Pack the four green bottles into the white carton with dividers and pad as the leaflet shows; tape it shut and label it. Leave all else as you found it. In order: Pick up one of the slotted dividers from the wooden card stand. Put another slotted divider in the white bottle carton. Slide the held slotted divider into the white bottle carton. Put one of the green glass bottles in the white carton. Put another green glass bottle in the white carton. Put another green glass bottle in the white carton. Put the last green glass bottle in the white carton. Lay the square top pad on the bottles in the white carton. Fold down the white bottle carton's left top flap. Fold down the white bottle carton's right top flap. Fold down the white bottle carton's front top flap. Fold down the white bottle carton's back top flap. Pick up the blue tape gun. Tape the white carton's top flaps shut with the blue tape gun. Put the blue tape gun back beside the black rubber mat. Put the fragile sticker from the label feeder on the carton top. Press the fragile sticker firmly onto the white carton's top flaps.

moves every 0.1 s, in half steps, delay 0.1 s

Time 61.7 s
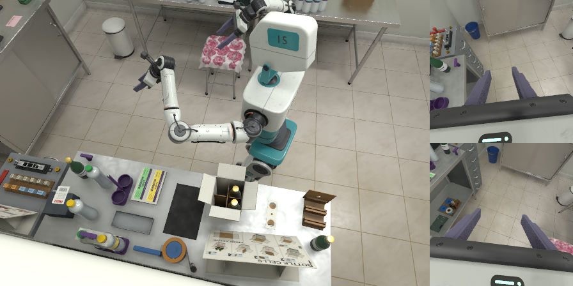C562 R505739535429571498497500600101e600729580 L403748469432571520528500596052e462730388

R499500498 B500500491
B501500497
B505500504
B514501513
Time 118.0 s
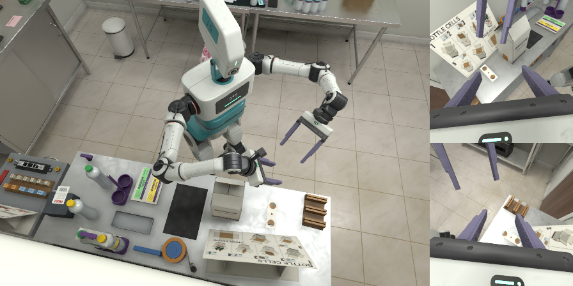C562 R566748350569571516523500403070e456738345 L583748373448570451431500573100e623733475

R496500498 L499500498 B500500513
L496500498
L496500498
hold
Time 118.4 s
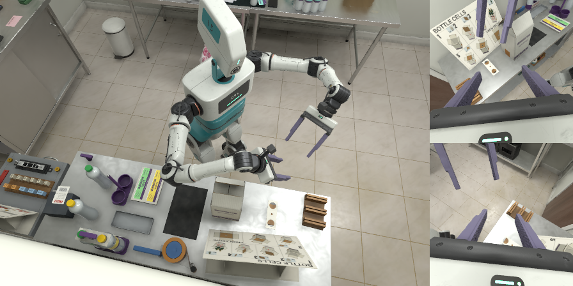C562 R570748352568571518527500404070e459738344 L586748376450570450429500570100e622733478

hold
hold
hold
R496498498508512504500
R492494496518526509500
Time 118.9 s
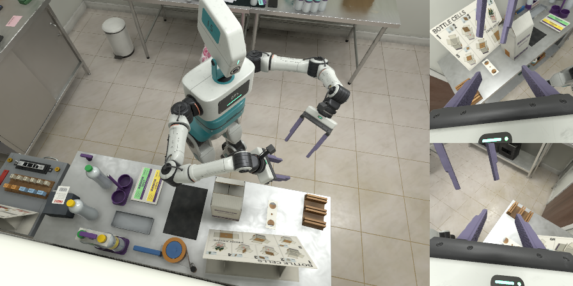C562 R570748352568571518525501403070e459737344 L586748376450571450429500570100e622733478

R491492494521530513500
R490494492519530511500
R491494494519528511500
R491494494519528511500
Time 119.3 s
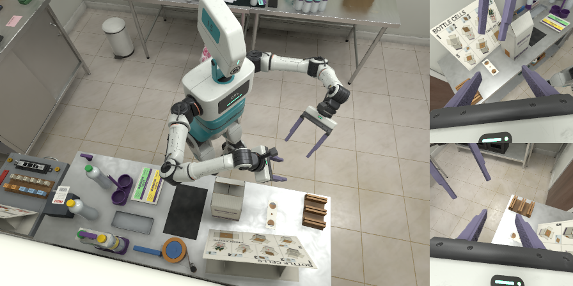C562 R568747351566574514502517401070e459734345 L586748376450570450429500570100e622733478

R491494494519530511500
R489494495521530513500
R489494495522528512500
R488496493521528510500
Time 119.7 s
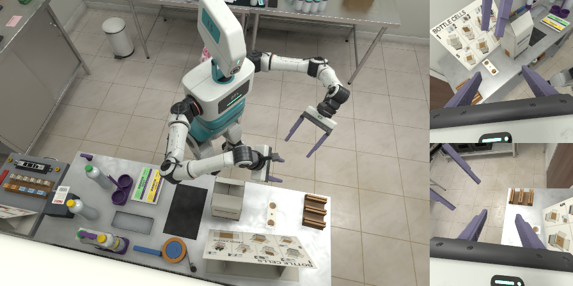C562 R565745349562578512478532408070e460731345 L586748376450571450429500570100e622733478

R484498491519528511500
R479498487519530511500
R476500485519530511500
R470502481519528511500
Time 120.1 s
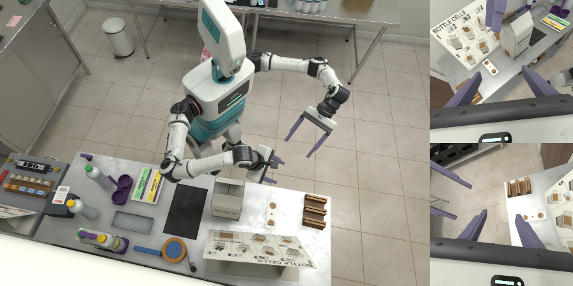C562 R562745347558581511455543422070e458730346 L586748376450570450429500570100e622733478

R465504477521528513500
R462504475521530513500
R458508473518530509500
R454510468517530510500
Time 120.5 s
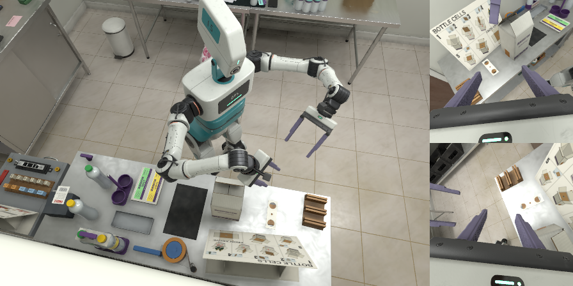C562 R554746342553584511435549441070e454729346 L586748376450570450429500570100e622733478

R449512464515532512500
R448512463514532510500
R443514459513532508500
R437516456513534508500
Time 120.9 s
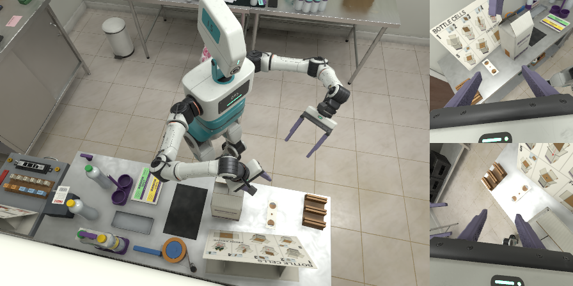C562 R542748334550586509420549465070e447731347 L586748376450570450429500570100e622733478

R433518454513534508500e458502509
R430518450514532510500
R425520447514532510500
R421524444513534508500
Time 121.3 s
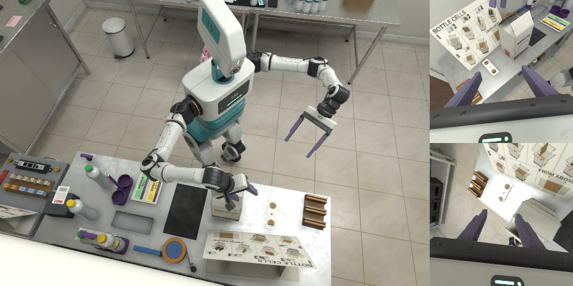C562 R527752323546589506412546493070e438732349 L586748376450570450429500570100e622733478

R420526446513534508500
R418526447514534510500
R420526450514534510500
R424528452514532510500
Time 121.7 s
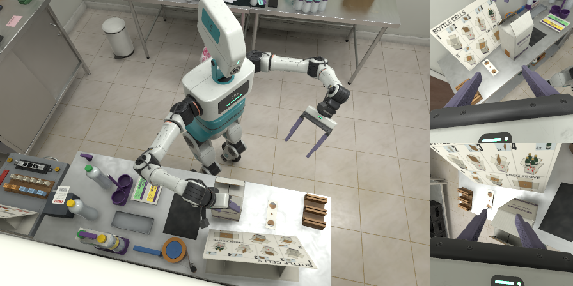C562 R509758311541591504411539521070e431735351 L586748376450570450429500570100e622733478

R424530455512532511500
R426530458511534509500
R427532463513534508500
R428532464513534508500
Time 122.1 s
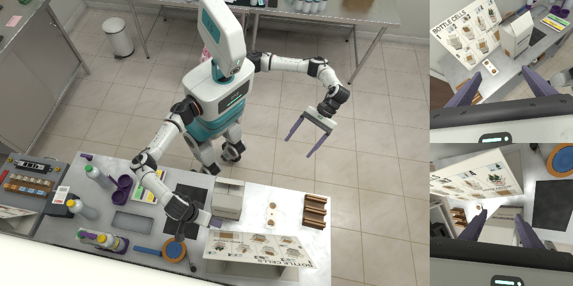C562 R492765301536593504417530547070e427737352 L586748376450570450429500570100e622733478

R429534466511534509500
R430536468508536509500
R429538470507536507500
R429540473504536507500
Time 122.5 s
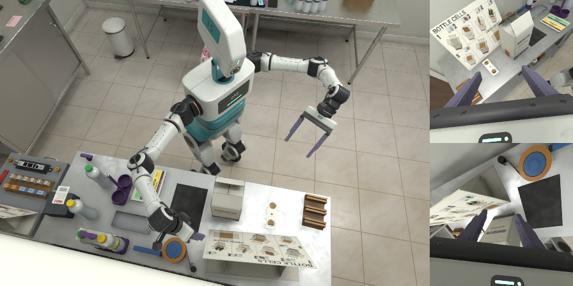C562 R476772294531595503432520570070e424739354 L586748376450570450429500570100e622733478

R432542478504536507500
R434542482507536507500
R435542486507536507500
R437544489504536507500
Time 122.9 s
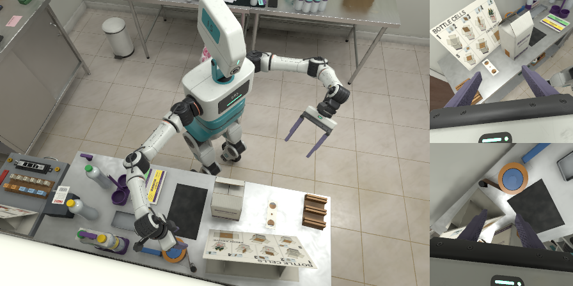C562 R461782289527596500454513588070e418742357 L586748376450570450429500570100e622733478

R439546493504536507500
R439546493506536506500
R441546494506536506500
R439546495507536507500
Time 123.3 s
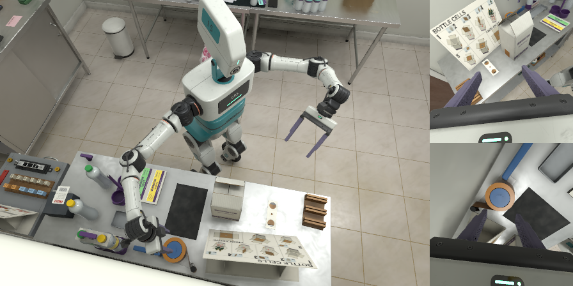C562 R447792288522597497480508598070e413744361 L586748376450570450429500570100e622733478

R439546495507536507500
R439546495506536506500
R441546494504536507500
R446542495504532507500
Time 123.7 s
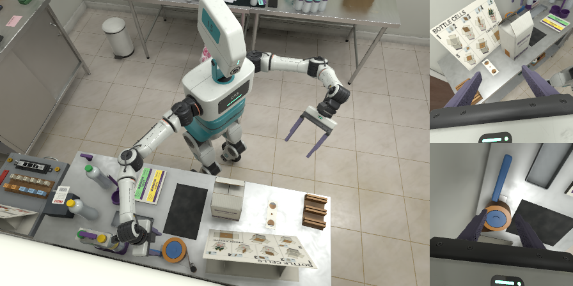C562 R433803287517599497507502600070e411746363 L586748376450570450429500570100e622733478

R466526499503520505500
hold
R500500500500500500500
hold
